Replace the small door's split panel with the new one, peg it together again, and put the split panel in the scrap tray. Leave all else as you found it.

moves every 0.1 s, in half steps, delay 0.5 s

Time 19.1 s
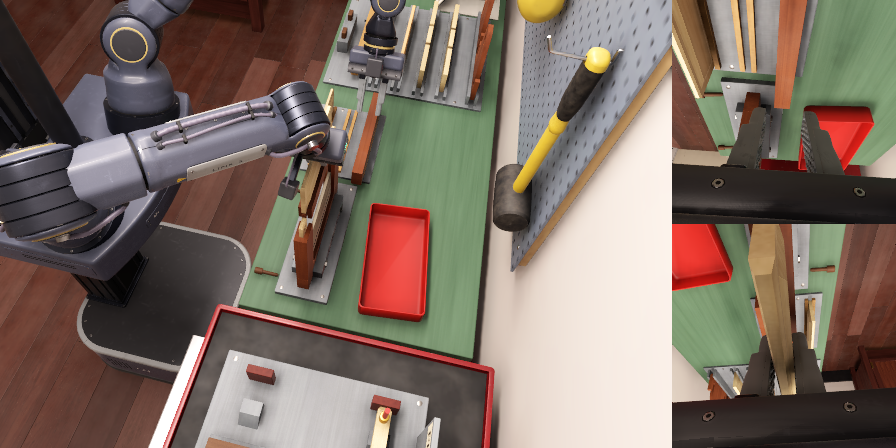C558 R499673395510590543403500523014e424615332 L525701450490589456597500477029e461618497

R432508421 L456454409508500499500
R442510411e422486483 L451474402508500499500
R448508410e430488490 L448488400508500496500
R449508411e436486499 L446496399507500498500
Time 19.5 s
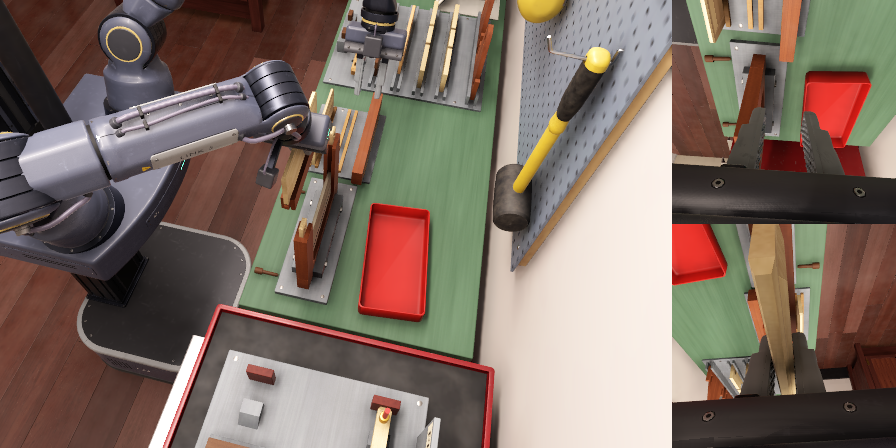C558 R488667390510590543403500523014e412609329 L521681439492592463597500477029e455610490

R452506418e445486506 L447500402507500498500
R463506439 L450514404507500498500
R476502462 L454534412506500499500
R488500483 L467564435506500499500e523518457
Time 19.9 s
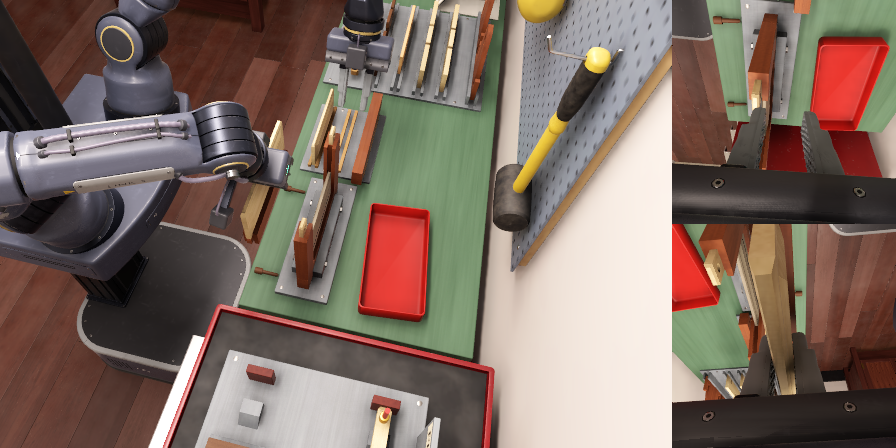C558 R476669372510590543403500523014e395605326 L511675419493595469597500477029e452605482

L479590459
L489608479
L494612491
L496612495
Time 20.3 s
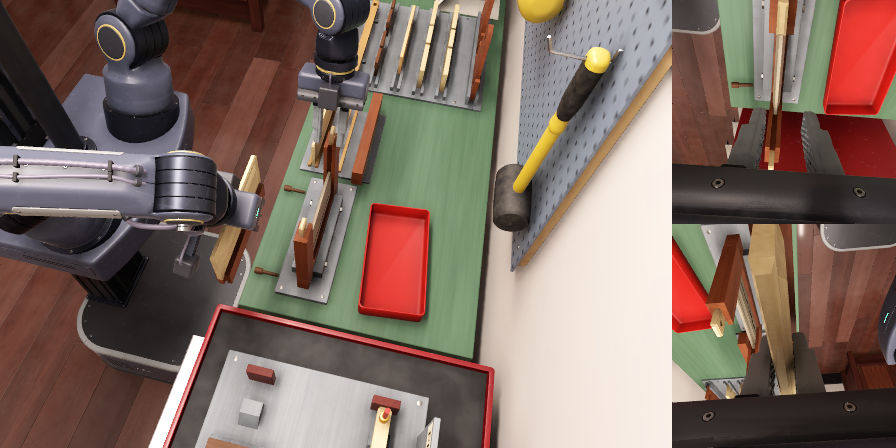C558 R468671358510590543403500523014e385602327 L501678399494596474597500477029e452605470

L496606495
L497586498
L499566502
L500546503
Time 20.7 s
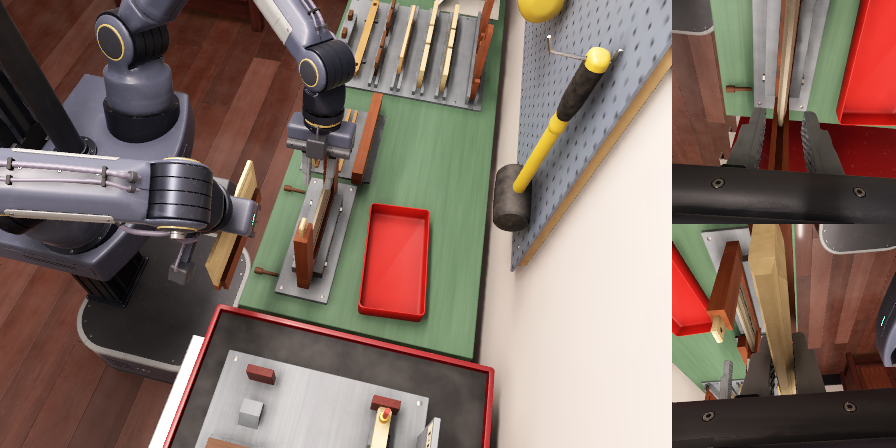C558 R467671358510590543403500522014e385602328 L498699392494597475597500477029e459610464

L499536502
L499518502
hold
L499498502
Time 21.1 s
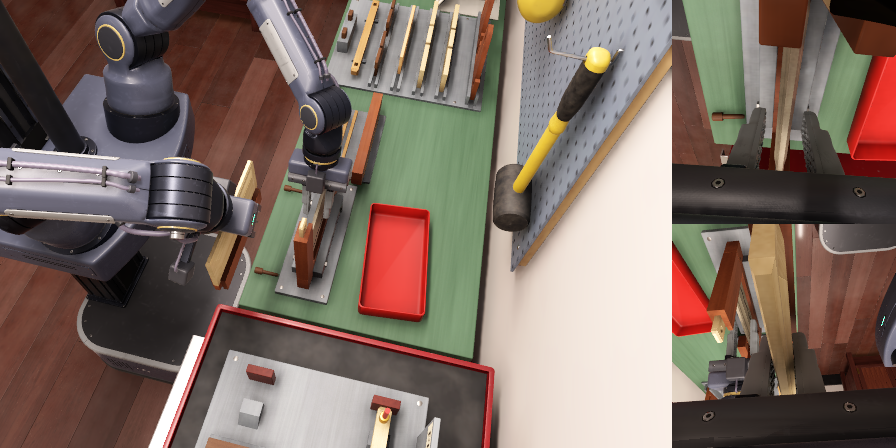C558 R468671358510590543403500523014e385602328 L498718391494597475597500477029e465617459

L497498500500500500470
hold
L499498502
hold
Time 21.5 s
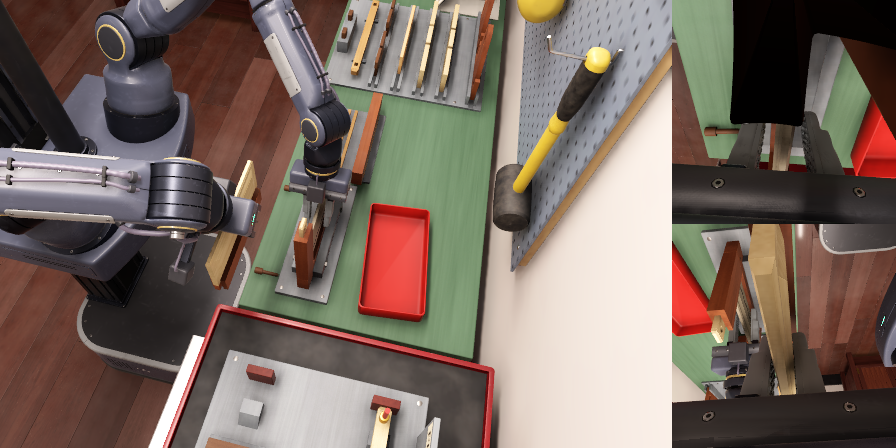C558 R467671358510590543403500523014e385602328 L498723391494597475597500477029e466619458

hold
hold
hold
hold
hold
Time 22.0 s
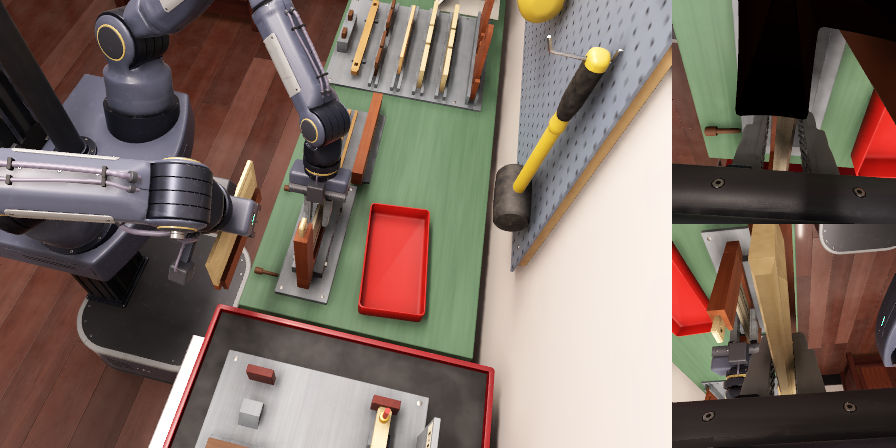C558 R468671358510590543403500523014e385602328 L498723391494597475597500477013e466619458

hold
R500498503 L498498503
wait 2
L498500503
hold
L498496503
L498486503e500498510
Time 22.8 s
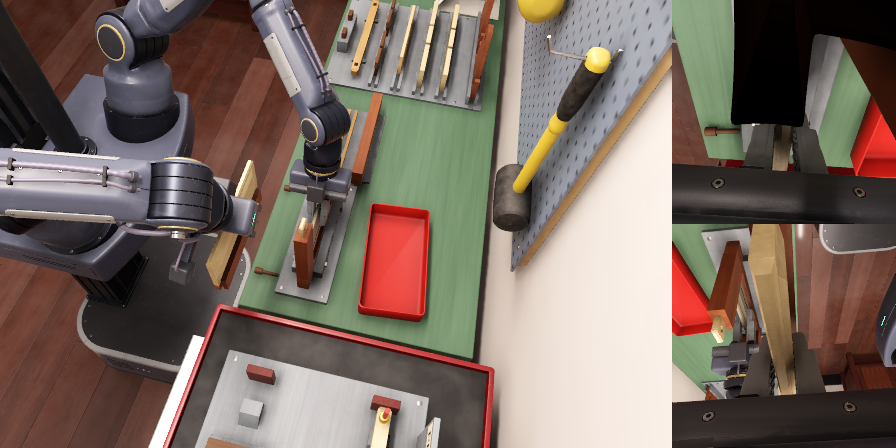C558 R468671358510590543403500523014e385602328 L498723391494597475597500477013e466619458

L498470503
L498442503
L498420503
L498404503
L498396503
L496390502
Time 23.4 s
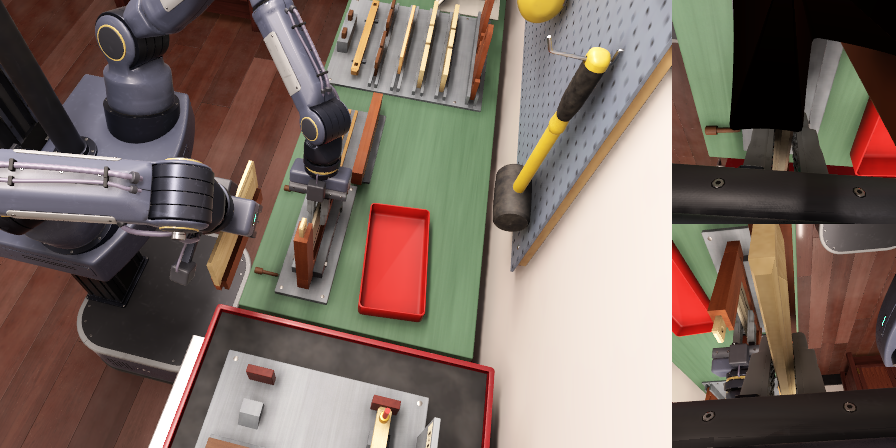C558 R468671358510590543403500523014e385602328 L498721391494597475597500477013e466618460

L496390502
L497392500e476478515
L500398500e484486511
L514416498
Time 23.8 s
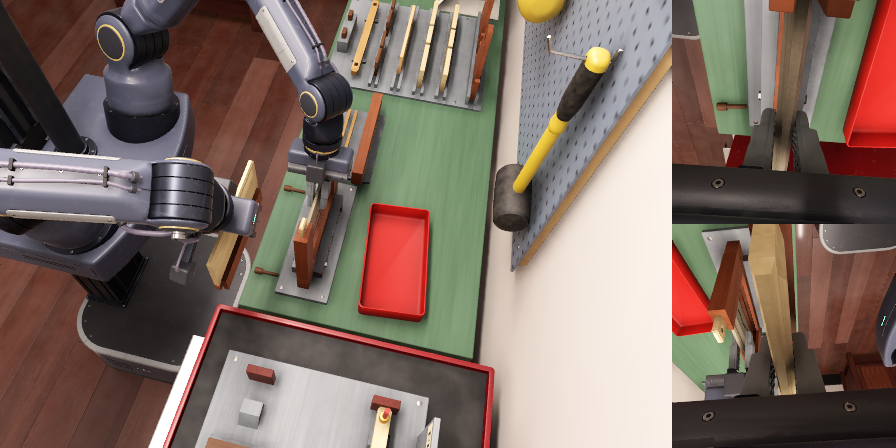C558 R468671358510590543403500523014e385602328 L498703391495597475597500477014e459611463

L536442492
L566484482498500496500
L587520475497500490500
L580556471497498480500
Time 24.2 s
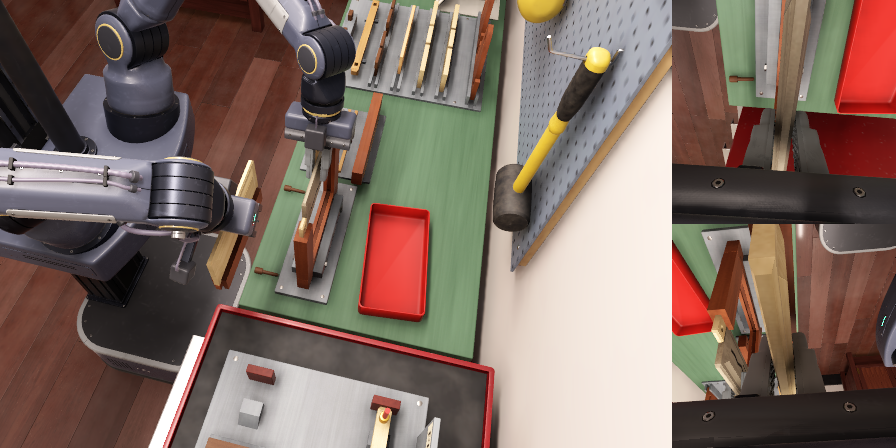C558 R468671358510590543403500523014e385602328 L498681391494597475597500477013e454606466

L567580468495494471500
R495496504 L553590467492494464500
L547594468492494461500
L547598468493494460500
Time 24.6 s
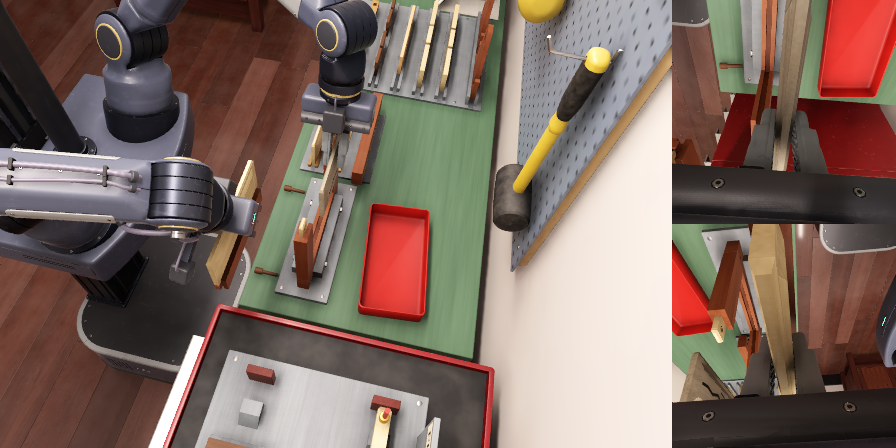C558 R468671358510590543403500523014e385602327 L510676388496597474597497477013e459611460

L545596467492494461500e509526452
L544592468493496462500e508532440
L543588470494496465500
L530562477493496472500
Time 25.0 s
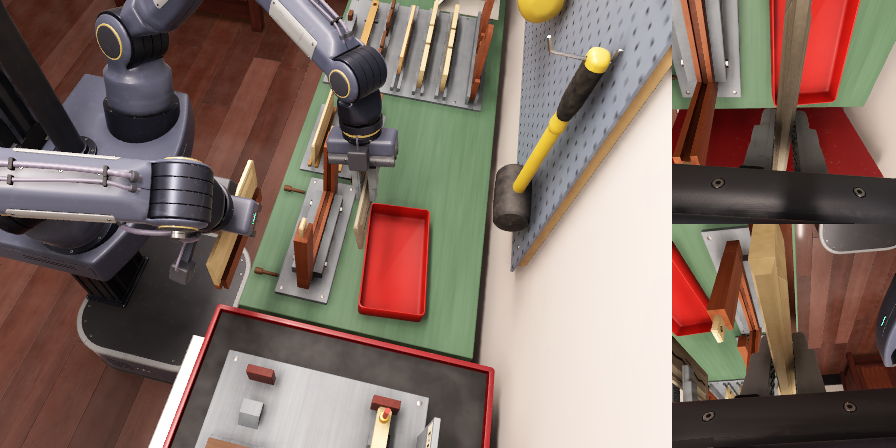C558 R468671358510590543403500523014e385602328 L523694381520594471595475481013e462615454

L518540486495498481500
L506516495
L500506500500500497500
hold
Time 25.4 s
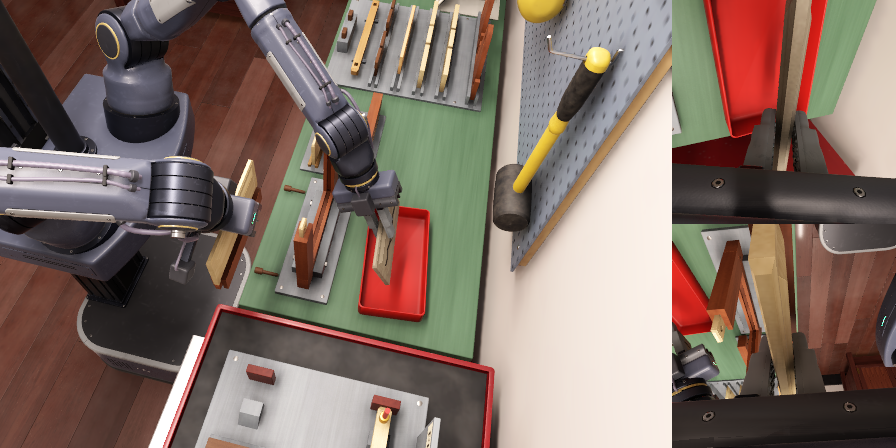C558 R468671358510590543403500523014e385602328 L533714374544584469586450486013e463622442

hold
L503508502
L506520502
L512538501498498499500
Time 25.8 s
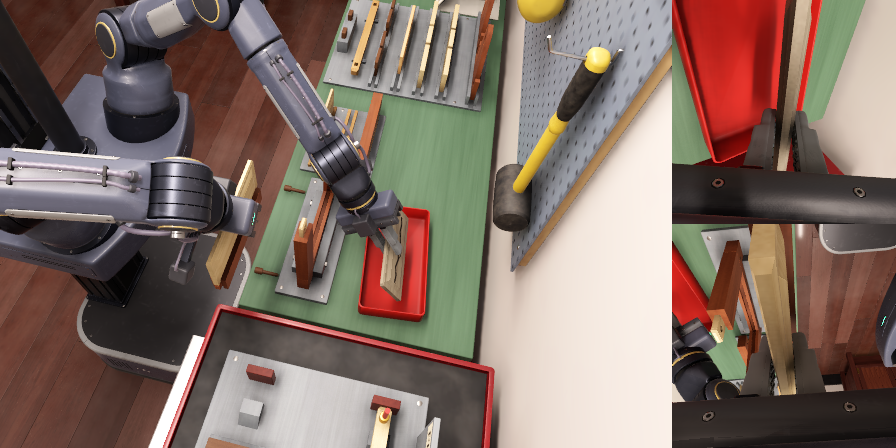C558 R468671358510590543403500523014e385602328 L536719372551580467581443488013e462624434

L516550502
L514550501
L510542503
L504528501
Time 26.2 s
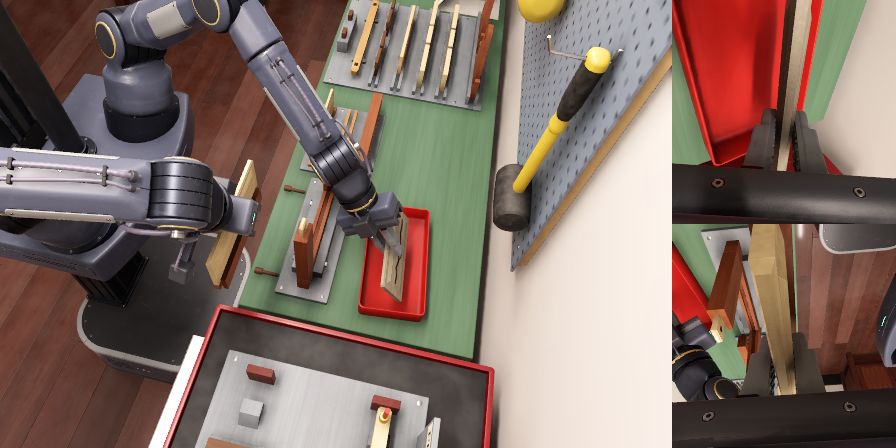C558 R468671358510590543403500523014e385602328 L537721371551580467581443488013e462626434

L502520501
L500508503
R499498502
hold
